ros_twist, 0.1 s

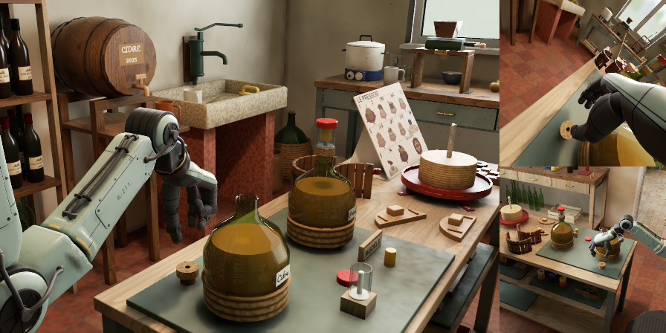R 528 86 127, 0 0 -100, 99 17 0, 51, tips 20 22 148, 31 92 150, 8 92 150, -13 48 80. Base. Camera -142 -543 559, 77 55 -31, 58 -81 1

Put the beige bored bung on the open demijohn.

twist: {linear: {x: -0.043, y: -0.032, z: -0.064}, angular: {x: 0.05, y: -0.02, z: 0.08}}
gripper: {position: 0.054}
thumb: {thumb_x: 0.000, thumb_y: 0.000, thumb_z: 0.000}
index: {index_x: 0.000, index_y: 0.000, index_z: 0.000}
middle: {middle_x: 0.000, middle_y: 0.000, middle_z: 0.000}
ring: {ring_x: 0.000, ring_y: 0.000, ring_z: 0.000}
cmd_vel: {linear: {x: 0.000, y: 0.000}, angular: {z: 0.00}}
